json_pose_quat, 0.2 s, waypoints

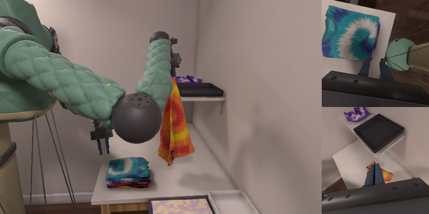R 711 13 1326, 42 58 -69, 83 -56 4, 2. L 366 79 899, 11 -38 -92, -99 5 -14, 26. Base. Camera 442 -1068 1472, 19 94 -27, 98 -19 2
{"right": {"position": [0.711, 0.013, 1.326], "rotation": [0.169, -0.809, -0.440, -0.352], "gripper": 0.002}, "left": {"position": [0.366, 0.079, 0.899], "rotation": [0.088, 0.667, -0.718, 0.181], "gripper": 0.026}, "base": [0.000, 0.000, 0.000]}

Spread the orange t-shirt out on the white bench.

{"right": {"position": [0.683, 0.079, 1.356], "rotation": [0.206, -0.746, -0.505, -0.382], "gripper": 0.000}, "left": {"rotation": [0.091, 0.661, -0.723, 0.180]}, "base": [0.000, -0.001, 0.000]}
